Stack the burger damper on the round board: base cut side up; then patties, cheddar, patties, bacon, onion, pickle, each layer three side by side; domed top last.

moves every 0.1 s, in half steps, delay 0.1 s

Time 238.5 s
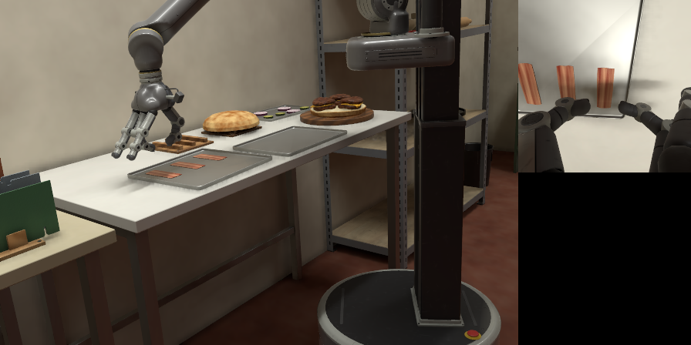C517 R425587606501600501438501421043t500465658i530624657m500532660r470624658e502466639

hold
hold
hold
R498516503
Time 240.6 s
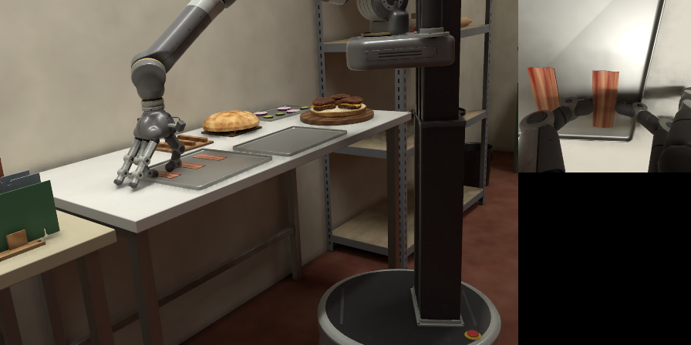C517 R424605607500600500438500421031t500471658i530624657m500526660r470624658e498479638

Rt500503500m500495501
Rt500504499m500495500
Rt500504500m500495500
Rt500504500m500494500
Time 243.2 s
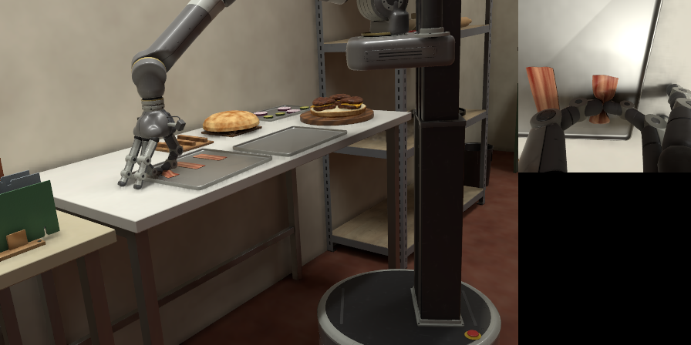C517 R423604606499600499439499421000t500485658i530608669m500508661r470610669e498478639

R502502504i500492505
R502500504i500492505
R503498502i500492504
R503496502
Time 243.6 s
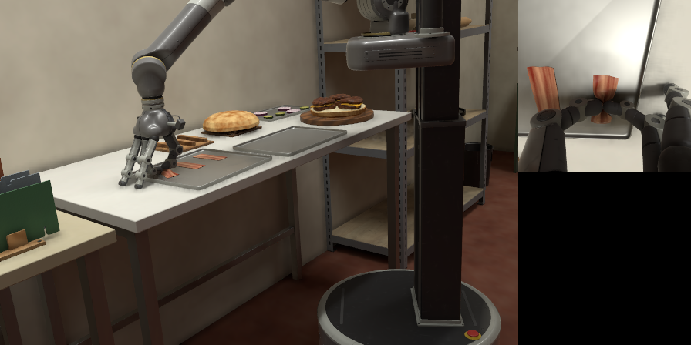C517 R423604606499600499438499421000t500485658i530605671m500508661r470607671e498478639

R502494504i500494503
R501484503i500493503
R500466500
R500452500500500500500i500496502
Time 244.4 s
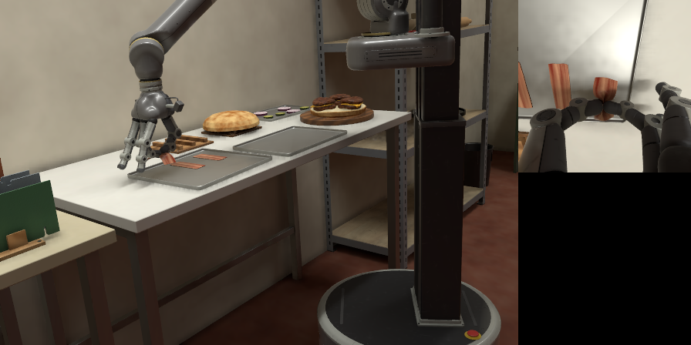C517 R424592607500600500438500421000t500485658i530595676m500508661r470606672e501470640

hold
hold
hold
hold
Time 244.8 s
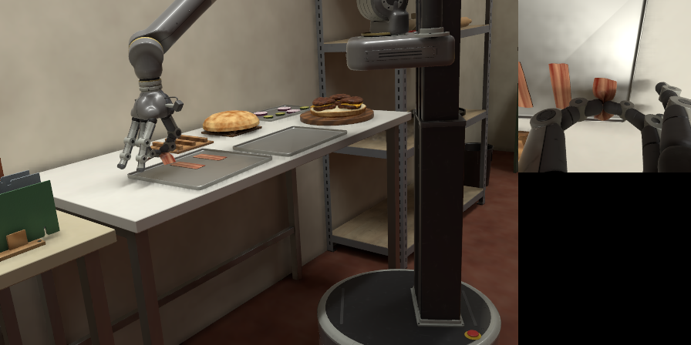C517 R424592607500600500438500421000t500485658i530595676m500508661r470606672e501470639

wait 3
R508482509500502500500
R519464523500504500500
R537450544500510500500
R554452563500514500500
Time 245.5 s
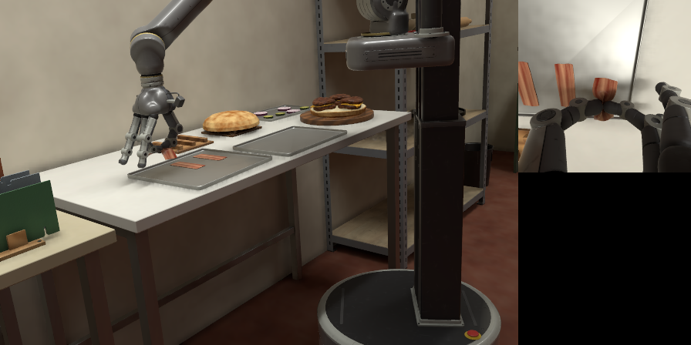C517 R426588609500600500437500422000t500485658i530595676m500508661r470606672e502465641

R566466574500514500500
R572482580501516498500
R573490581499518497500
R572492583501516498500
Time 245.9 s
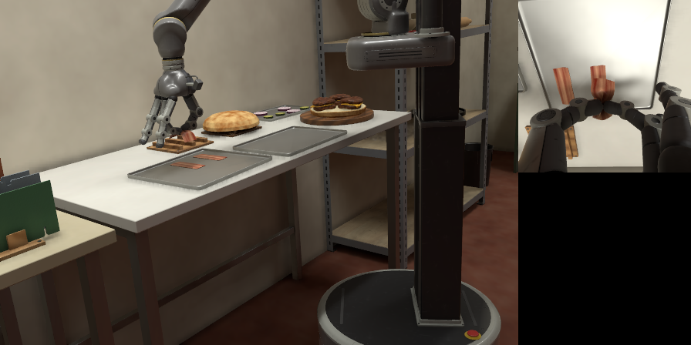C517 R439581624499600500429499430000t500485658i530595676m500508661r470606672e510447650

R571492582501516498500
R572492580501518498500
R572494583501518498500
R572492583501516498500
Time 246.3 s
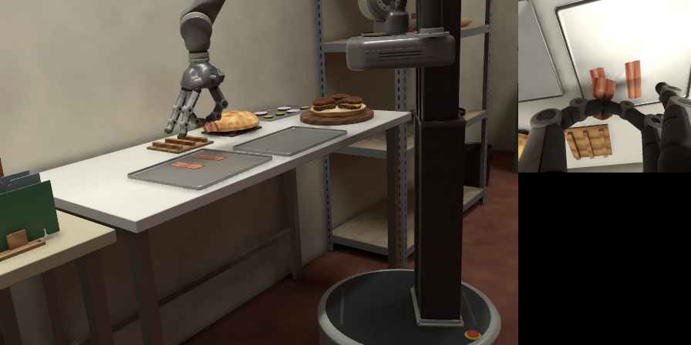C517 R455579642499600500420499440000t500485658i530595676m500508661r470606672e519435658

R571492582501516498500
R571492582499516497500
R571492582498516499500
R571492582500518500500
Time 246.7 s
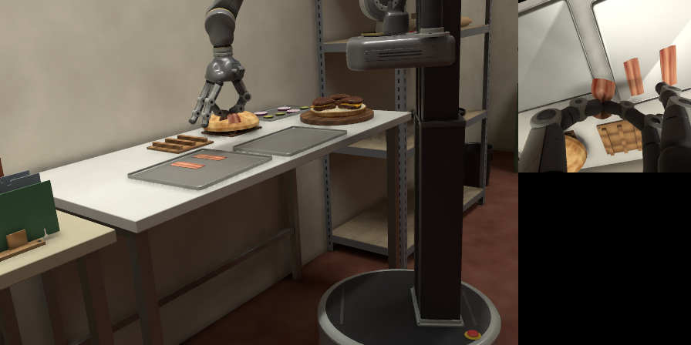C517 R472577661500600500413500450000t500485658i530595676m500508661r470606672e528427667

R572492580501518498500
R572492580501516498500
R572492583501516498500
R572494583501516498500
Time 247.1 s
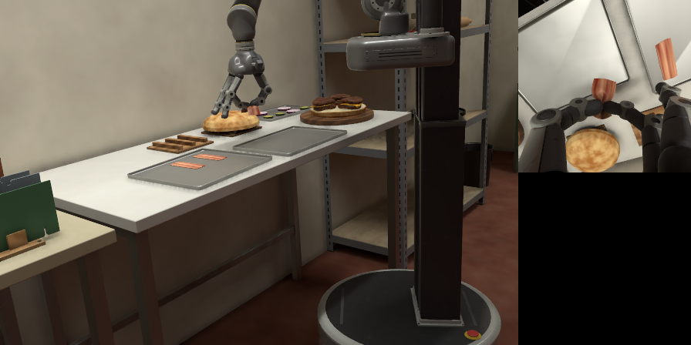C517 R488575679499600500407499462000t500485658i530595676m500508661r470606672e537420675

R572494580501518498500
R571492582501518498500
R571492582501516498500
R571492582500516500500
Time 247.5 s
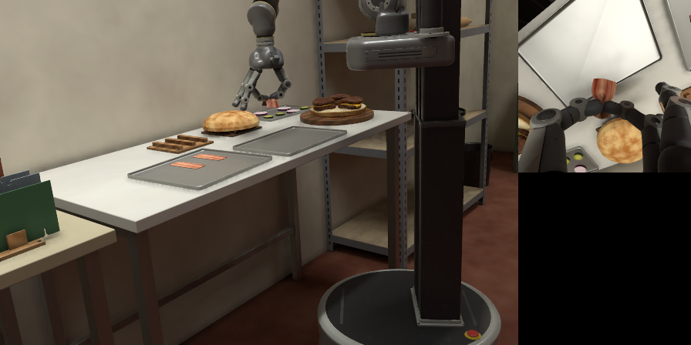C517 R504574697500600500403499475000t500485658i530595676m500508661r470606672e547417682

R573492581500518500500
R571492582501518498500
R572494580501516498500
R571492582501516498500
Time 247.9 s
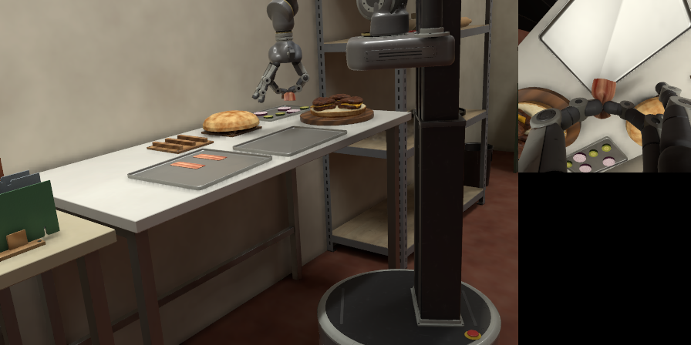C517 R520572715499600499401499488000t500485658i530595676m500508661r470606672e556414690

R572492583501516498500
R571492582501518498500
R572494580501518498500
R571494582501516498500
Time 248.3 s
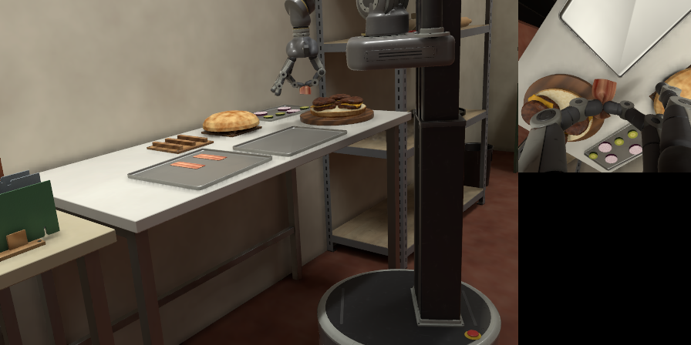C517 R536570733500600499400500501000t500485658i530595676m500508661r470606672e564414696

R571492582501516498500
R572492583502518501500
R572492580502518501500
R572492580501516498500
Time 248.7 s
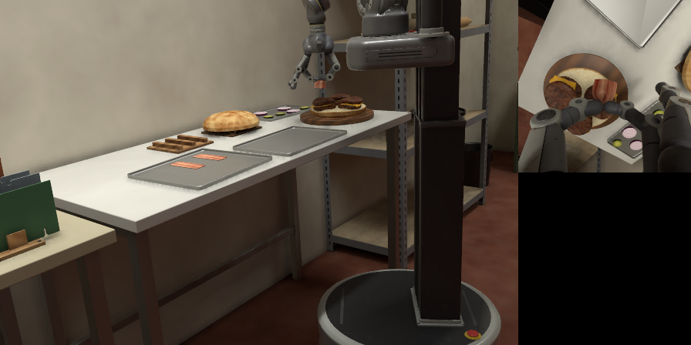C517 R552569752499600500401499514000t500485658i530595676m500508661r470606672e571415704

R568492578501516498500
R562496573501516498500e512516532
R547504555501512498500e505516528
R528510532e502514524
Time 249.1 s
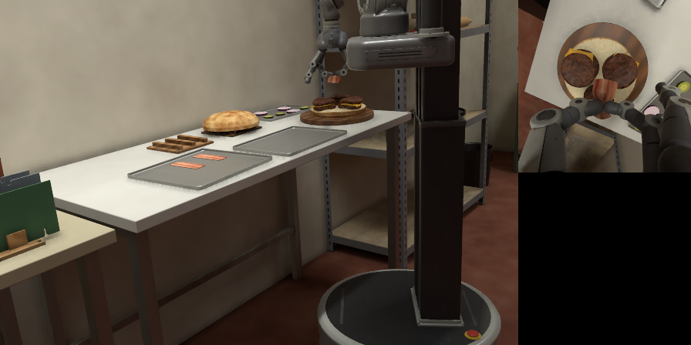C517 R567567769500600500403500526000t500485659i530595676m500508661r470606672e575418711

R513508514500502500500e500506512
Re498502503
R500500500503500499500
hold
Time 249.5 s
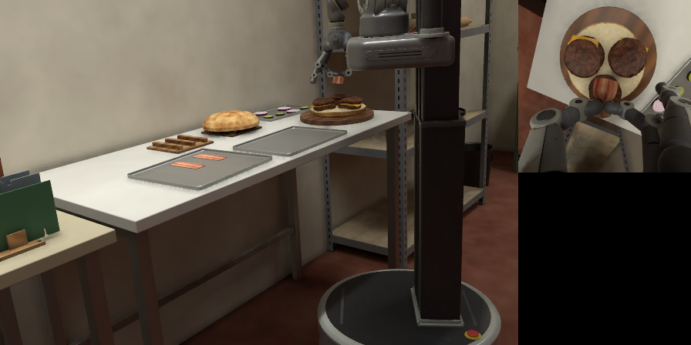C517 R571569773500600499404500529000t500485659i530595676m500508661r470606672e576421715

hold
hold
hold
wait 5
R501506505488500505500
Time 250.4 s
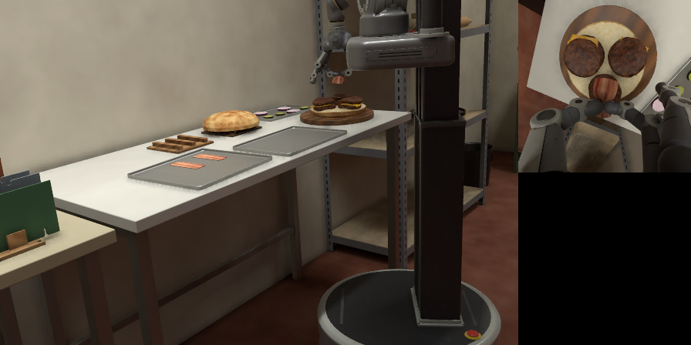C517 R571569773500600501404500528000t500485659i530595676m500508661r470606672e575420714

R504514514475500507500
R507524525465502510500
R505530528459500511500
R504534521466500511500
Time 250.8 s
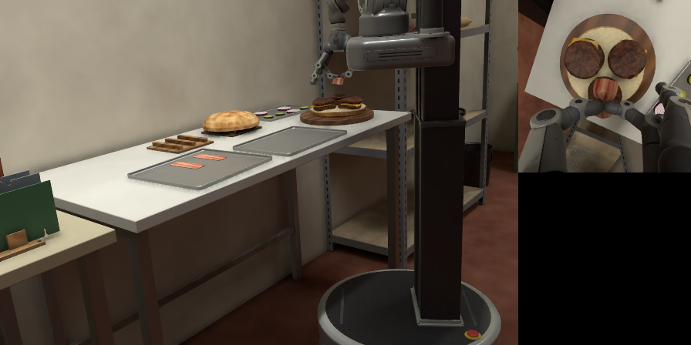C517 R572572776495599484404500529000t500485658i530595676m500508661r470606672e578427724

R504536509480502507500
R500532493491500504500
R496526484
R493522480
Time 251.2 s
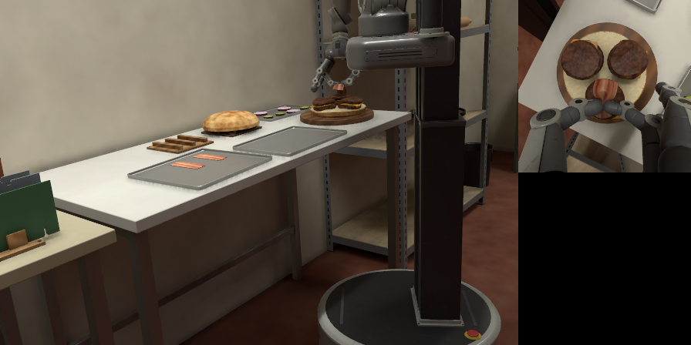C517 R572579777490594467404500529000t500485658i530595676m500508661r470606672e580439737

R494518478503500499500
R494514483508500498500
R495508488514500496500m500490494r500503498
R500502493511500497500t500501498i500508496m500498497r500505496
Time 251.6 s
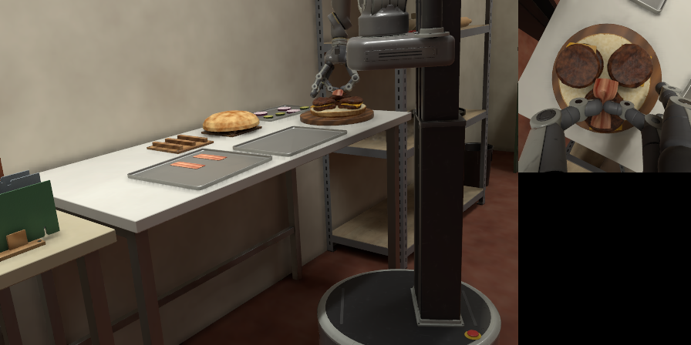C517 R571583773491595469404500529000t500485658i530595676m500508661r470606672e579438736

R501500498t500490499i500518490m500512499r500509493
Rt500483500i500522486m500521500r500517487
Rt500483501i500519486m500521501
Ri500514489
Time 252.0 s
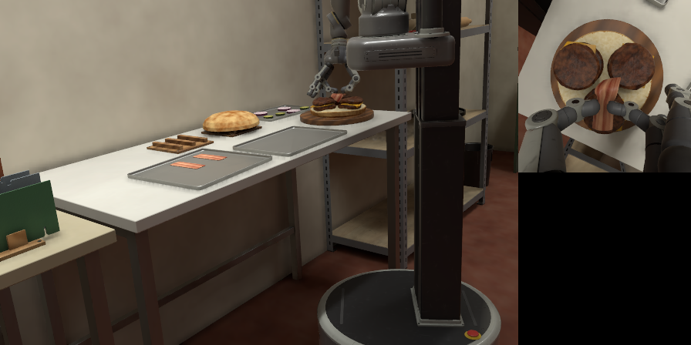C517 R571584773492596474404500529017t500477658i530611668m500518660r470611668e578436735

Rt500495500i500508494
Ri500504497r500503497
hold
Rr500502498
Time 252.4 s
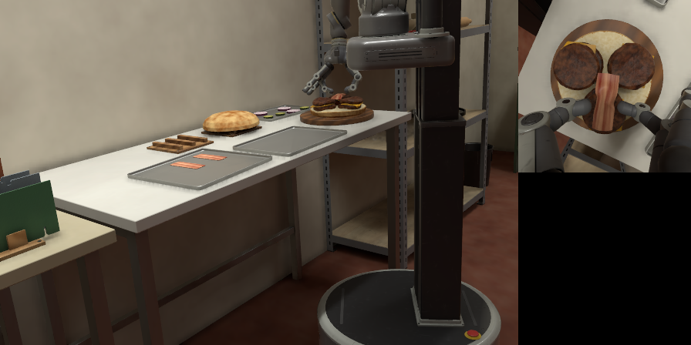C517 R571584773492596473404500529041t500467658i530625657m500531661r470623659e578436735

Rr500504497
hold
Rr500502498
R500498500
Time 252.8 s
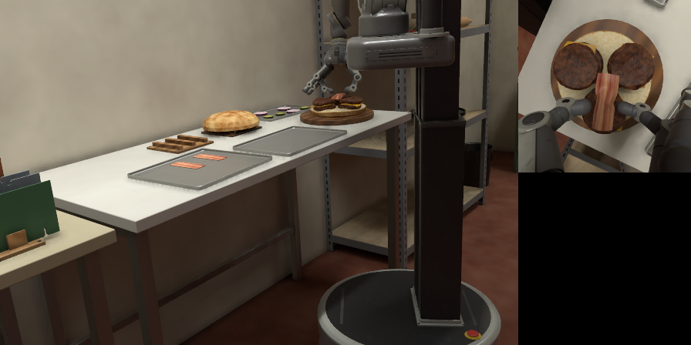C517 R571584773492596473404500529041t500467658i530625657m500531661r470624657e578436735

R500486500501500498500
R500470500504500498500
R499458497517500494500
R499452495531500490500t500499500m500501500
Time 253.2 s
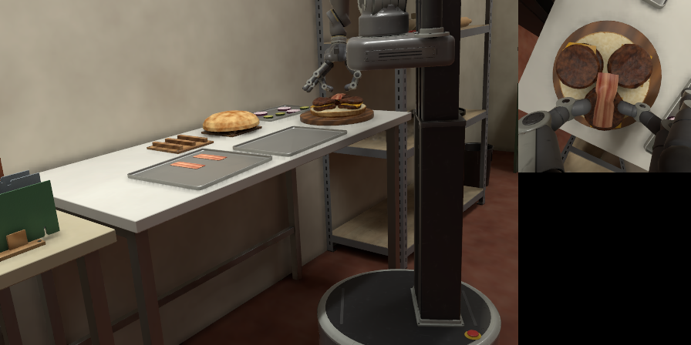C517 R571581773493596475404500529041t500467658i530625657m500531661r470625657e578434732

R498450492533500491500
R496454491530500492500
R487468486517496494500
R473484471504492498500
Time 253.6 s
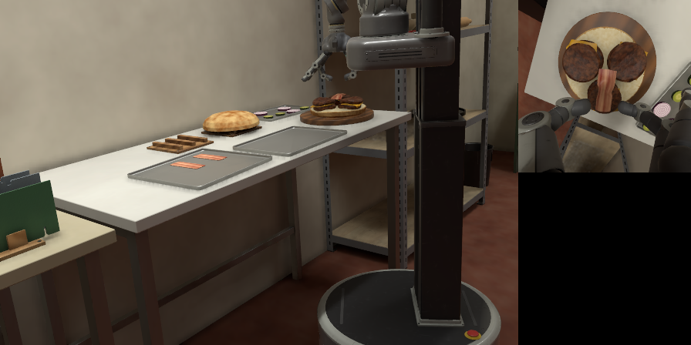C517 R570570772499600498404500529042t500466658i530625657m500532661r470625657e575421716

R452498447500488500500
R435504428500484500500
R423506412500480500500
R418508407498478499500
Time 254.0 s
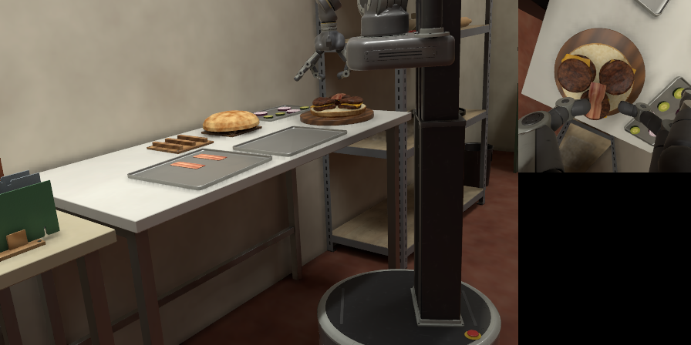C517 R560569762500600500402500520043t500466658i530625657m500532661r470625657e572417708

R417508408498478499500
R418508409500478500500
R419508408499480502500
R418508407499478502500
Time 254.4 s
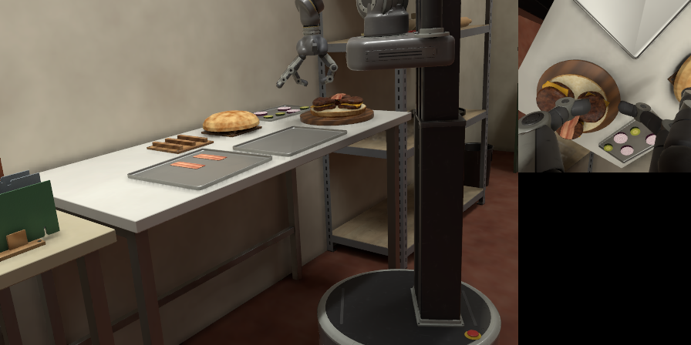C517 R542570741501600500400501503043t500466658i530625657m500532661r470625657e564415699

R417508408499478502500
R417508408497478501500
R418508407498478499500
R418508407500478500500
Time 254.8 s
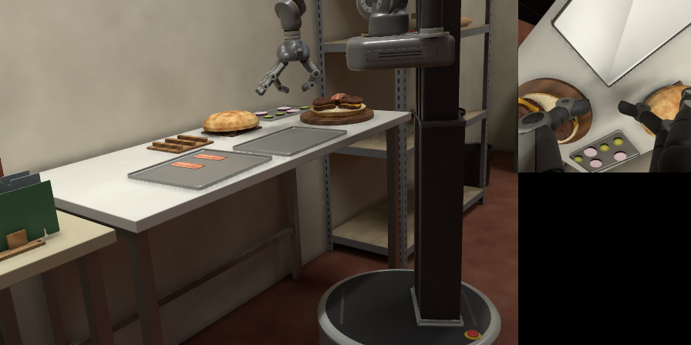C517 R524572721501600500401501487043t500466658i530625657m500532661r470625657e556415691

R418508407499480502500
R418506409499480502500
R418508409499478502500
R418508407499478502500
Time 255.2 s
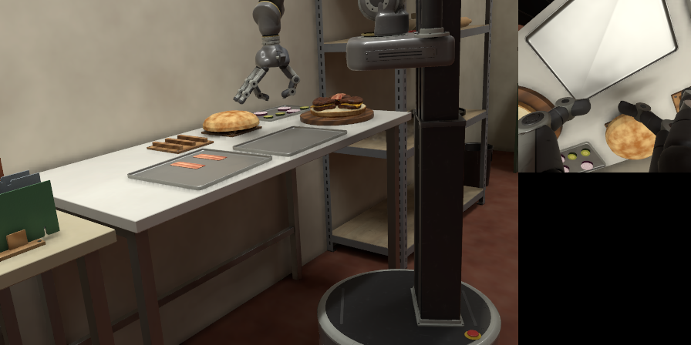C517 R505574700501600501404501471043t500466658i530625657m500532661r470625657e546417682

R418508407499478502500
R418508409499478502500
R417508408497478501500
R417508408497478501500
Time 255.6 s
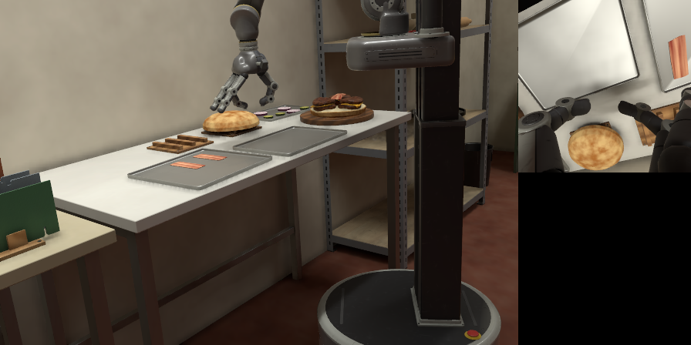C517 R487576680501600501411501455043t500466658i530625657m500532661r470625657e536421674

R418508407499478502500
R419508408499480502500
R419506408499480502500
R417506408499478502500
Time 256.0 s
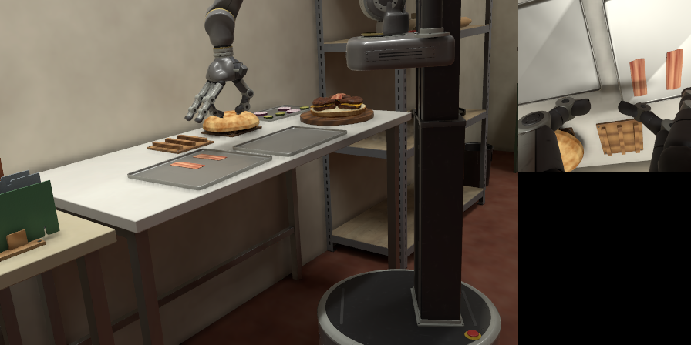C517 R468578659501600500419501441043t500466658i530625657m500532661r470625657e525429666

R417508408499478502500
R418510409499478502500
R424518415499480502500
R433528425499482502500
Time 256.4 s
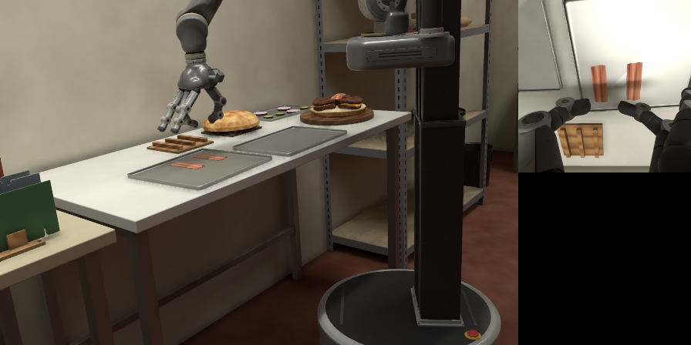C517 R450580638501600500430501428043t500466658i530625657m500532661r470625657e515439657

R452536447501488503500
R471534470501492503500
R489520487
hold
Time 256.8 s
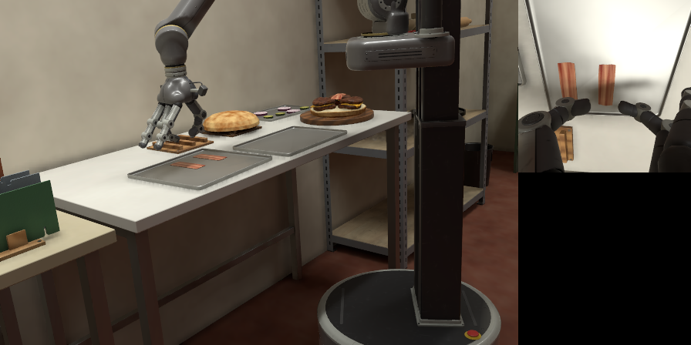C517 R439587626501600501438501422043t500466658i530625657m500532661r470625657e507452650

hold
hold
R500516500
R500532500
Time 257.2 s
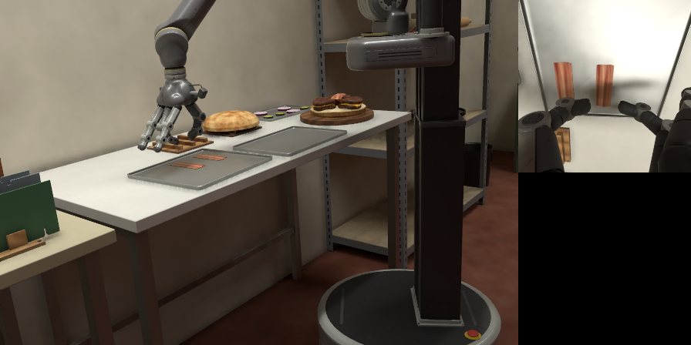C517 R438587625500600500438501421043t500466658i530625657m500532661r470625657e507452650

R502550501
R502556501
R502552501499500502500
R500540500
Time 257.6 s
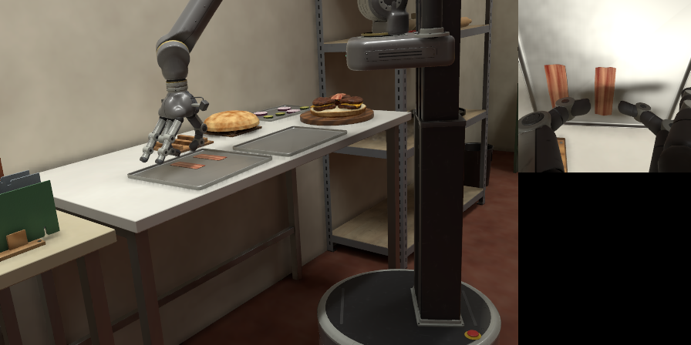C517 R438597626501600500438501421043t500466658i530625657m500532661r470625657e504458649

R500528500
R500520500
hold
R501502498
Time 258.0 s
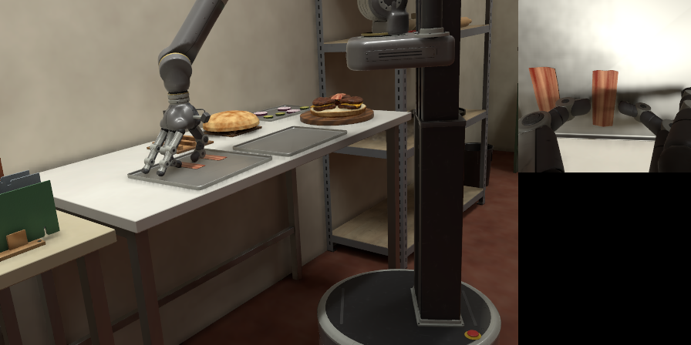C517 R438604625500600500438500421043t500466658i530625657m500532661r470625657e501463649

Rt500506500m500495500
hold
Rt500506500m500495500
Rm500495500
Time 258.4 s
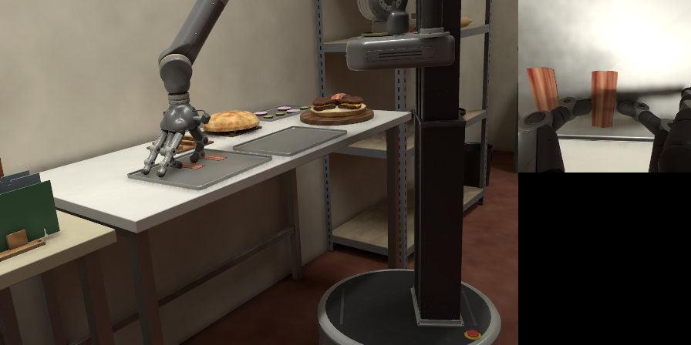C517 R438605625500600500438500421036t500469658i530625657m500528660r470625657e501463649

Rt500503500m500495500
Rm500495500
Rt500503499m500494499
Rt500504499m500494499
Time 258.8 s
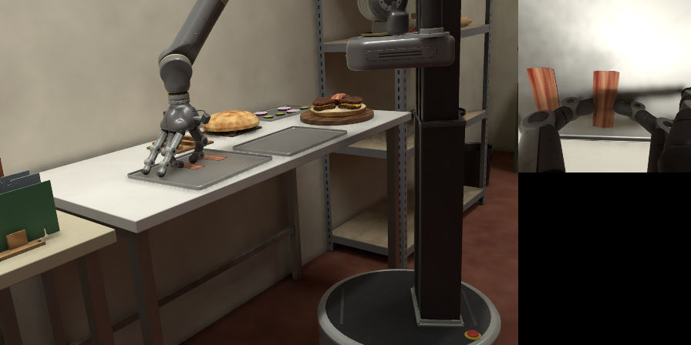C517 R438605625500600500438500421027t500473658i530625657m500523661r470625657e501463649

Rm500494500
Rt500504500m500495500
Rt500504500m500494500
Rt500505499m500494499
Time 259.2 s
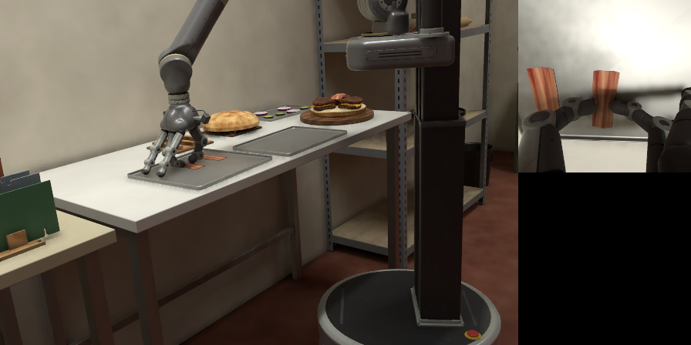C517 R438605625500600500438500421019t500476658i530625657m500518661r470625657e501463649

Rt500505499m500494499
Rm500494500
Rt500504500m500495500
Rt500505500m500494500
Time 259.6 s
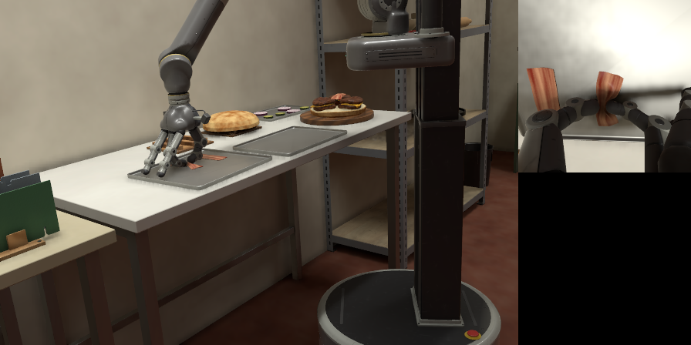C517 R438605625500600500438500421009t500480658i530625657m500512661r470625657e501463649

Rt500505500m500494500
Rt500505499m500494499
Rt500501499m500497498
Rt500504498i500497503m500493496r500497503
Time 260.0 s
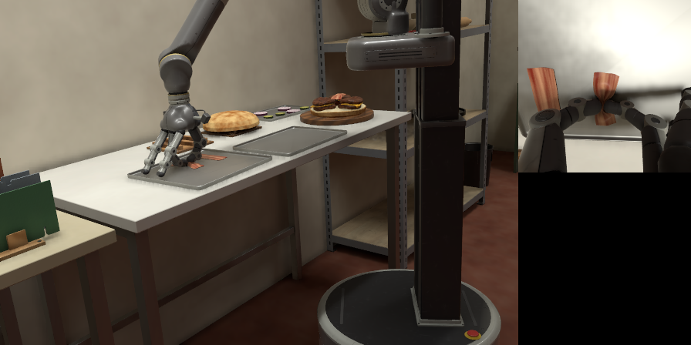C517 R438604625500600500438500421002t500483659i530625657m500508662r470625657e501463649

Rt500506497i500493506m500490494r500493506
Rt500507496i500493506m500489493r500493506
Ri500492506r500492506
Ri500492506r500492506
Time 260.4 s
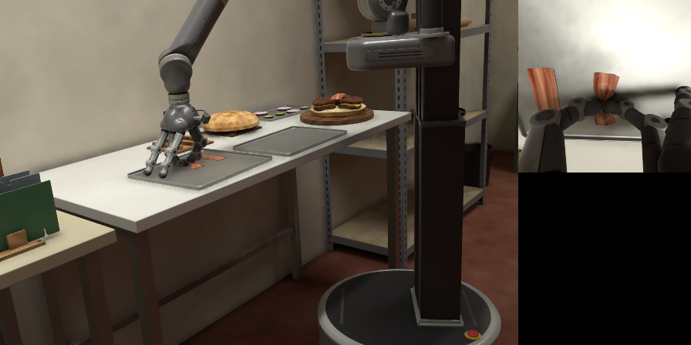C517 R438605625500600500438500421001t500483658i530619662m500508661r470619662e501463649

Ri500492506r500492506
R501502503i500492506r500492506
Ri500492505r500492505
Ri500492505r500492505
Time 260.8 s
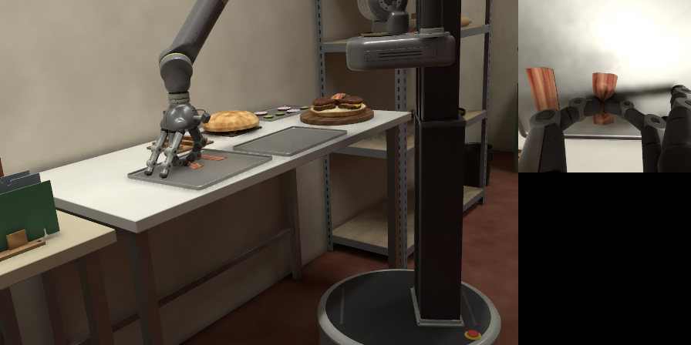C517 R438604625499600499438499421001t500483658i530614666m500508661r470614666e502462649

Ri500492505r500492505
Ri500492505r500492505
R502504504i500492505r500492505
R502502504i500492505r500492505
R502500504i500492505r500492505
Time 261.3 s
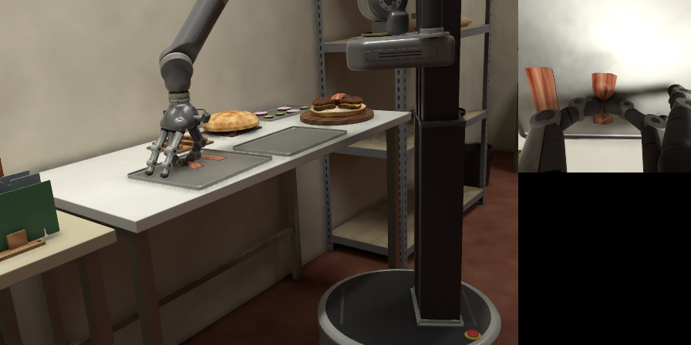C517 R438604625498600498438498421001t500483658i530610668m500508661r470610668e502462650

R502498504i500492505r500492505
R502496504i500492505r500492505
R502492504i500493504
R501476503
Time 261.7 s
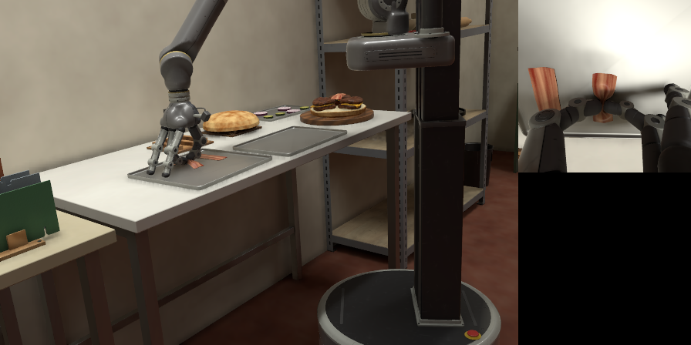C517 R438603625499600499438498421001t500483658i530605671m500508661r470605672e502461650

R501458503i500496502
R500450500i500497501
R500454500i500497501
R499474502i500497501
